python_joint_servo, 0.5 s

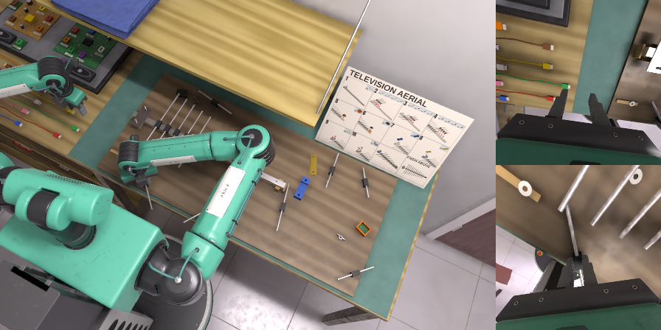R joints 94 3 -104 121 -93 76 73, 317 76 32, 0 -1 -100, 72 -70 0, 15. L joints 88 82 -84 130 -88 93 -132, 412 383 122, 1 0 -100, 1 -100 0, 40. Torso joints 568. Base. Camera 8 -413 1343, 37 15 -92, 45 -89 4
right.servo_j([1.648, 0.044, -1.814, 2.120, -1.626, 1.332, 1.271])
right.gripper.move(0.015)
left.servo_j([1.544, 1.432, -1.458, 2.270, -1.527, 1.628, -2.295])
left.gripper.move(0.040)
torso.move(0.568)
base.move(0.000, 0.000, 0.000)

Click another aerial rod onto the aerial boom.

right.servo_j([1.655, 0.038, -1.801, 2.123, -1.614, 1.338, 1.279])
right.gripper.move(0.000)
